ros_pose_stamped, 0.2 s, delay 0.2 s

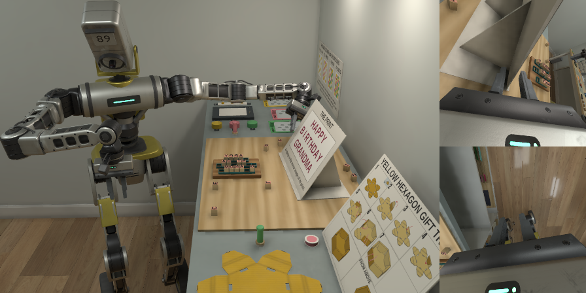R 445 -79 106, 0 0 -100, -15 -99 0, 28. L 218 649 111, 68 -50 -53, -23 -84 50, 28. Base. Camera 1612 -113 790, -86 27 -43, 31 95 -3
right_pose: {position: {x: 0.4448, y: -0.0786, z: 0.1055}, orientation: {x: -0.997, y: 0.074, z: -0.002, w: 0.001}}
right_gripper: {position: 0.0283}
left_pose: {position: {x: 0.2178, y: 0.6490, z: 0.1113}, orientation: {x: 0.876, y: -0.002, z: 0.389, w: 0.285}}
left_gripper: {position: 0.0283}
base: {forward: 0.0000, left: 0.0000, turn_left: 0.000}

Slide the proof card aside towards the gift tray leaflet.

right_pose: {position: {x: 0.4447, y: -0.0787, z: 0.1055}, orientation: {x: -0.997, y: 0.074, z: -0.002, w: 0.001}}
left_pose: {position: {x: 0.2219, y: 0.6459, z: 0.1082}, orientation: {x: 0.876, y: -0.002, z: 0.390, w: 0.285}}
base: {forward: -0.0001, left: 0.0000, turn_left: 0.000}
